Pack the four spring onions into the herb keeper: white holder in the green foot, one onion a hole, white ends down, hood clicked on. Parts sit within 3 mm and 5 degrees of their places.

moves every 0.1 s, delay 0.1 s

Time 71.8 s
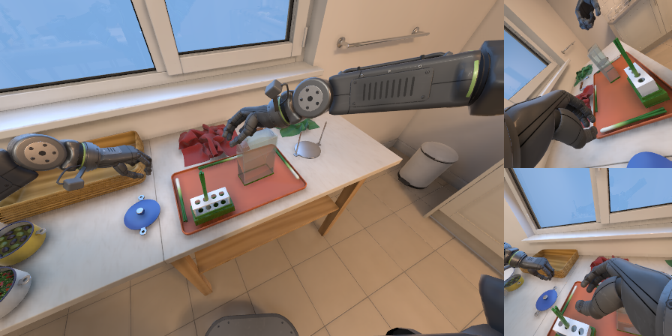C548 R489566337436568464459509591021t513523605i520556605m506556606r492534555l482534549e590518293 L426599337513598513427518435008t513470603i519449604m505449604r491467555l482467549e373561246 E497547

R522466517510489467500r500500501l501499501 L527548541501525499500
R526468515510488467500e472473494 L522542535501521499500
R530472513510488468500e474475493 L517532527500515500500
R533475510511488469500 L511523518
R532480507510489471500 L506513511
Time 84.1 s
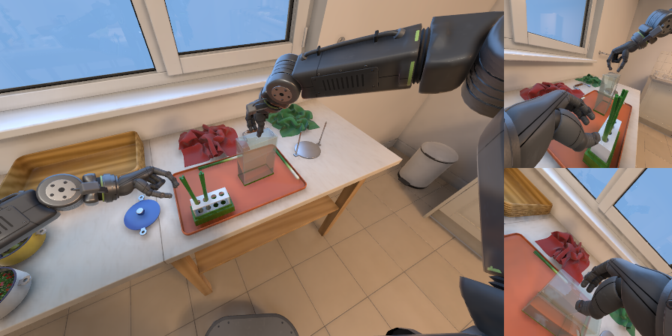C548 R505581362500600500454500589021t513523605i520556605m506556606r492534556l482533550e574515299 L447597322577563487476510403020t513477604i520444606m505444605r492466554l482467549e373570239 E497547

L480472503510508534500
L476472503510508534500
L471472502509508534500
L466474500509508533500
L464477499508507531500
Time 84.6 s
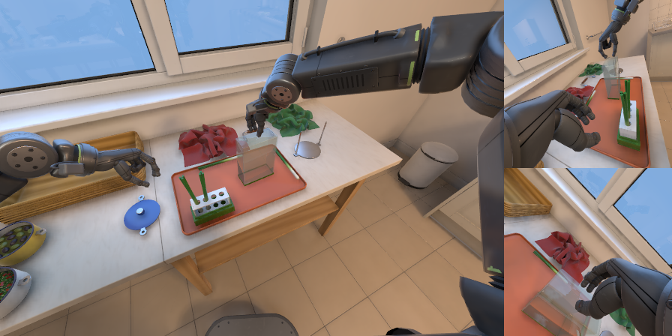C548 R505581362500600500454500589021t513523605i520556605m506556606r492534556l482533550e574515299 L436587323538592492460508409020t513477604i520444606m505444605r492466555l482467550e372563242 E497547

L466482498507506528500
L472488497506505523500
L482493497504504517500
L491496497503503512500
L497498498
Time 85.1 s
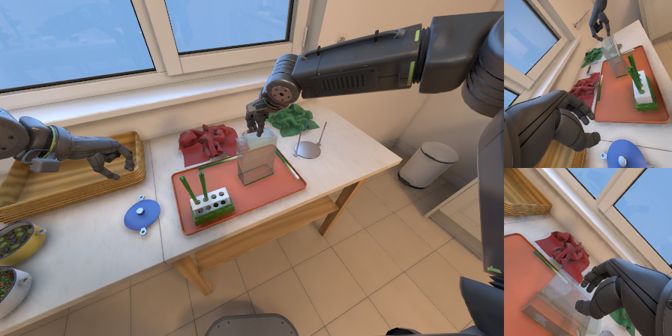C548 R505581362500600500454500589021t513523605i520556605m506556606r492534556l482533550e574515299 L423582323504600499452501412020t513477604i520444606m505444605r492466555l482467550e372559243 E497547

hold
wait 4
L502500498
hold
hold
hold
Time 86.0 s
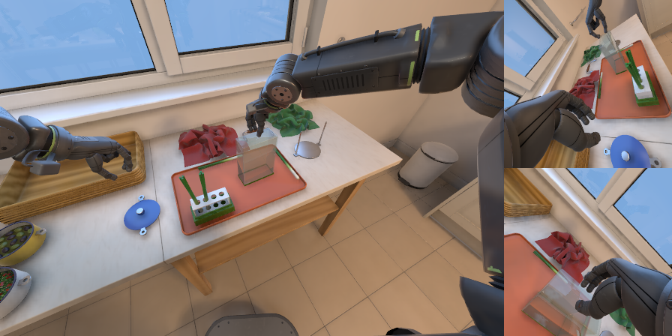C548 R505581362500600500454500589021t513523605i520556605m506556606r492534556l482533550e574515299 L422582323500600500451500413020t513477604i520444606m505444605r492466555l482467550e372559243 E497547

L501499499
Rt500496501i500504501m500502500r500499501
Rt500486501i499515502m499510501r500497509l500499503
Rt500475501i498523501m499521502r498510533l501499520
Rt500472498i497526498m498523501r497540545l497519538
Rt500480497i498518496m498522498r497555533l492548533
Rm499514498r500540512l494550515
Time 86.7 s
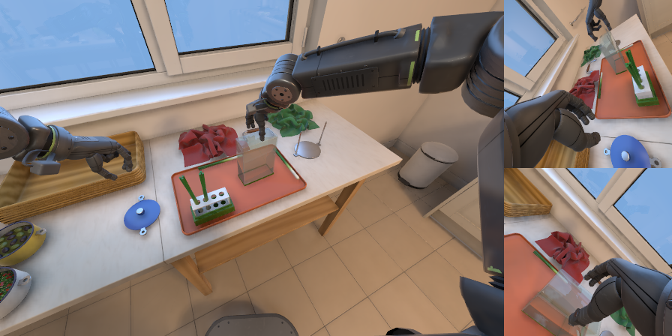C548 R505581362500600500454500589065t513500606i519580607m505576608r490544591l483533573e574515299 L422582323500600500451500413020t513477604i520444606m505444605r492466555l482467550e372559243 E497547

Ri500503499r501522499l496533498
Rr501509498l500515494
hold
hold
hold
